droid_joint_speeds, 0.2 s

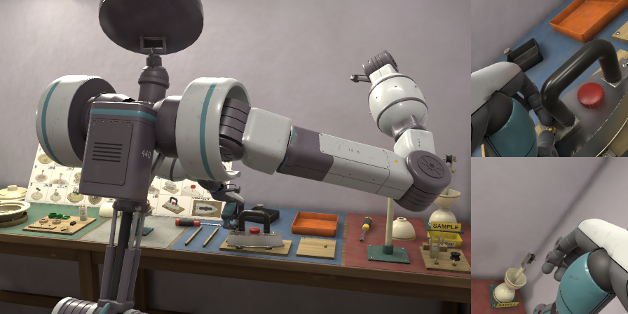R joints 68 62 -18 105 34 -84 40, 763 -560 485, 33 -17 -93, 83 -41 37, 46, tips 22 25 153, 34 91 155, 9 91 154. L joints 98 34 -107 116 32 -70 92, 626 -4 62, -1 0 -100, -99 12 1, 0, tips 22 -42 133, 28 -70 135, 8 -54 88. Torso joints 507. Base. Camera -988 -625 677, 92 35 -20, 36 -93 0

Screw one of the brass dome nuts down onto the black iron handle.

[0.00, -0.01, -0.01, 0.01, -0.01, -0.01, 0.00, 0.61, 0.000, 0.000, 0.000, 0.000, 0.000, 0.000, 0.000, 0.000, 0.000, -0.31, -0.42, 0.34, -0.20, 0.21, -1.51, 1.55, 1.00, 0.013, -0.029, 0.002, 0.000, 0.026, 0.000, 0.000, 0.000, 0.023, 0.002, 0.000, 0.000, 0.00]
